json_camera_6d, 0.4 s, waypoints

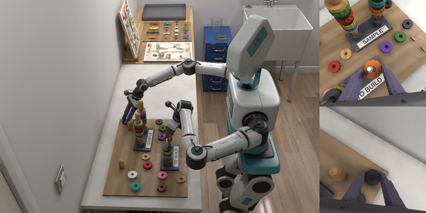R -213 84 2017, -43 81 40, -38 -56 74, 43. L 48 160 1754, -28 61 74, 54 -54 65, 48. Base. Camera 1335, -4 -78 -62
{"right": {"position": [-0.213, 0.084, 2.017], "rotation": [-0.822, -0.161, -0.547, -0.379, -0.562, 0.735], "gripper": 0.043}, "left": {"position": [0.048, 0.160, 1.754], "rotation": [-0.796, -0.578, 0.180, 0.537, -0.538, 0.650], "gripper": 0.048}, "base": [0.000, 0.000, 0.000]}

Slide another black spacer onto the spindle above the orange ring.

{"right": {"position": [-0.213, 0.084, 2.017], "rotation": [-0.822, -0.162, -0.546, -0.378, -0.562, 0.735], "gripper": 0.033}, "left": {"position": [0.048, 0.163, 1.756], "rotation": [-0.796, -0.578, 0.179, 0.537, -0.538, 0.650], "gripper": 0.062}, "base": [0.000, 0.000, 0.000]}
